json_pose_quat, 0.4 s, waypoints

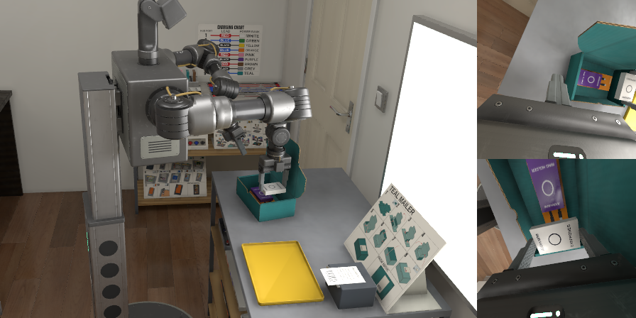R 499 -31 914, 0 0 -100, 100 4 0, 84. L 471 215 946, 43 -14 -89, 4 -98 17, 0. Base. Camera -245 -1581 1821, 33 84 -43, 94 -34 5
{"right": {"position": [0.499, -0.031, 0.914], "rotation": [0.001, 0.694, 0.720, -0.002], "gripper": 0.084}, "left": {"position": [0.471, 0.215, 0.946], "rotation": [0.081, 0.972, 0.040, 0.217], "gripper": 0.000}, "base": [0.000, 0.000, 0.000]}

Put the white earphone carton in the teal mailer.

{"right": {"position": [0.499, -0.030, 0.889], "rotation": [0.001, 0.695, 0.719, -0.002], "gripper": 0.082}, "left": {"position": [0.471, 0.216, 0.945]}}
